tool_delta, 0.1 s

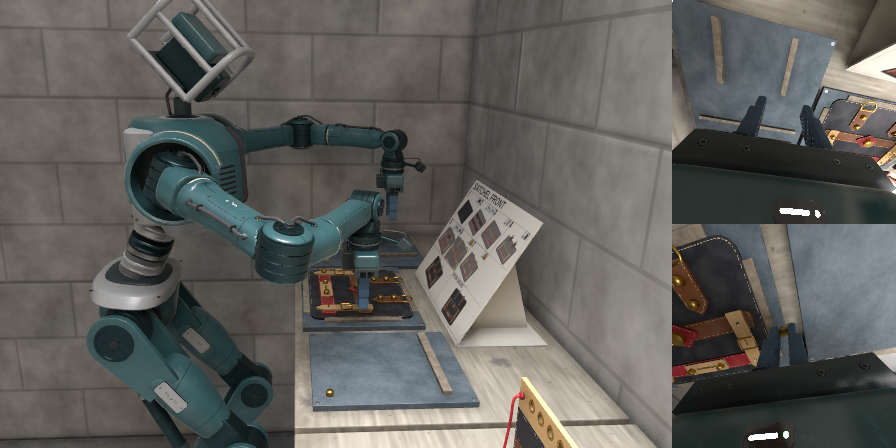R 64 481 1115, 0 100 0, 6 0 -100, 13. L 165 410 1588, 0 100 0, 6 0 -100, 48. Base. Camera 539, 0 27 96, 100 -2 0

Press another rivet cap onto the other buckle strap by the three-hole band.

R508449500500500500494 L500500500500500500500
